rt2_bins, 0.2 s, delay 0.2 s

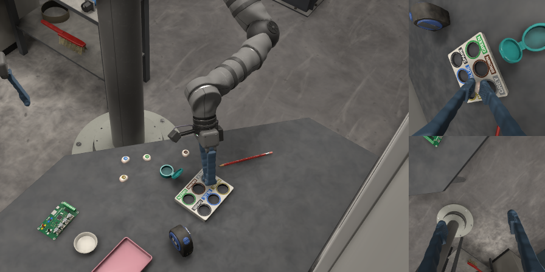R 510 -307 995, 0 0 -100, 19 -98 0, 124. L 671 246 836, 49 9 -87, -85 -15 -50, 9. Camera 1432 62 2048, -60 12 -79, 10 99 7

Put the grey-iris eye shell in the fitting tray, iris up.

0 128 128 128 128 128 128 0 128 128 128 128 128 128 217
